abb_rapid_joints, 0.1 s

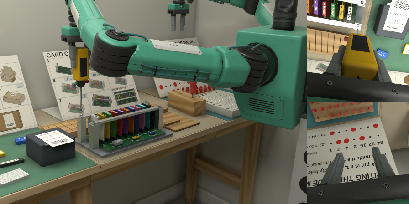R joints 122 41 -111 68 -68 100 -143, 684 -361 347, -1 0 -100, 21 98 -1, 50. L joints 106 59 -85 92 -81 108 -158, 589 402 293, 0 1 -100, 22 98 1, 42. Torso joints 566. Base. Camera -333 1298 549, 54 -79 -29, -82 -58 3
T_ROB_R: MoveAbsJ [122.4,40.6,-111.4,68.0,-68.1,99.8,-143.2], vmax, fine, tool0;
T_ROB_R: g_MoveTo 50.5;
T_ROB_L: MoveAbsJ [105.6,59.3,-85.0,92.1,-81.5,107.9,-158.2], vmax, fine, tool0;
T_ROB_L: g_MoveTo 41.8;
Set_torso [565.7];
Set_base [0.0,0.0,0.0];

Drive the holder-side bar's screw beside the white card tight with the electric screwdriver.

T_ROB_L: MoveAbsJ [105.1,59.5,-85.1,92.6,-81.7,107.4,-158.0], vmax, fine, tool0;
T_ROB_L: g_MoveTo 31.9;
